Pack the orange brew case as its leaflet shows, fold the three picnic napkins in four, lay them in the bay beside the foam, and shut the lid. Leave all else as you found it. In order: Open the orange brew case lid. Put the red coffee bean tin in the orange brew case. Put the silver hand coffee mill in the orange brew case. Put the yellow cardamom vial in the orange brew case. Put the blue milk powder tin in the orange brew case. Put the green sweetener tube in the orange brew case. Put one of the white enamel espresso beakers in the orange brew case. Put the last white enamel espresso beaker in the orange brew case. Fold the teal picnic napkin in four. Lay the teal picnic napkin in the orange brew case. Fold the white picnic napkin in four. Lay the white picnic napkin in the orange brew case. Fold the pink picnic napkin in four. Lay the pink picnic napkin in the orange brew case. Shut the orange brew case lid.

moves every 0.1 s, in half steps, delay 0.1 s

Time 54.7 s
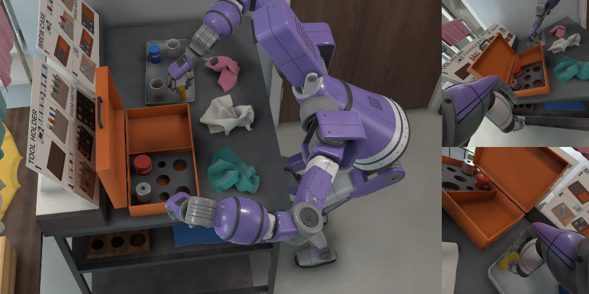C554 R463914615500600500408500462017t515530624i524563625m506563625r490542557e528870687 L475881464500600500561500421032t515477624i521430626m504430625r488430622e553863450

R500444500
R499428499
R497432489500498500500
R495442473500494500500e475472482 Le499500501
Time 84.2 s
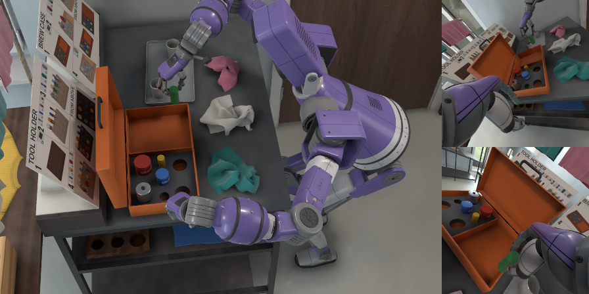C554 R458890586500600500411500455023t516526624i524565625m506564625r490543556e506857667 L475881464500600500561499421032t515477624i521430626m504430625r488430622e553863450

R496498417500486500500
R496500417499486501500t500510498i499497499m500494498
R494500418499488501500
R494500418500488500500
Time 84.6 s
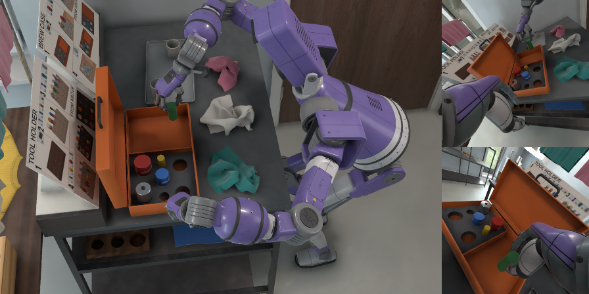C554 R457890571500600500415500448024t516526624i524565625m506564626r490543556e498854654 L475881464500600500561500421032t515477624i521430626m504430625r488430622e553863450

R494500415500486500500
R496500417497486500500
R494500418499488501500
R494500415499488501500t500512497i499496499
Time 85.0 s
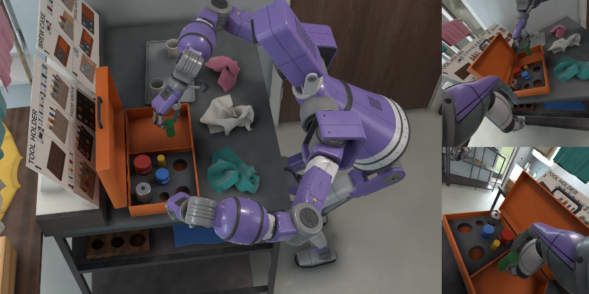C554 R456890554500600500420500440024t516526624i524565625m506564626r490543556e493854639 L475881464500600500561499421032t515477624i521430626m504430625r488430622e553863450

R494500415500488500500i499495499m500493497
R494500418500488500500t500513497
R496500417499486501500t500515497i499494499m500492497e493494425
R496500417499486501500t500515496
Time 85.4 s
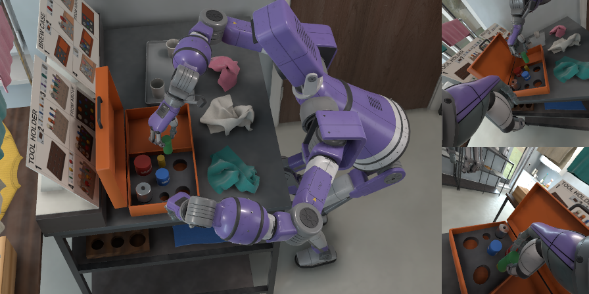C554 R455890534501600500426501432023t516526624i523565625m506564625r490543556e490854623 L475881464500600500561499421032t515477624i521430626m504430625r488430622e553864450

R494498415499488501500
R494500418499488501500
R496508419499488501500
R496522425499490501500
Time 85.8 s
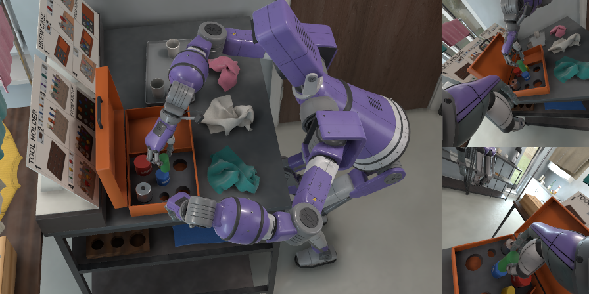C554 R454890519500600500432500426023t516526624i523565625m506565626r490543556e491854607 L475881464500600500561500421032t515477624i521430626m504430625r488430622e553864450

R495540441500490500500
R496560463500486500500
R498562484499484501500
R498546496499486501500
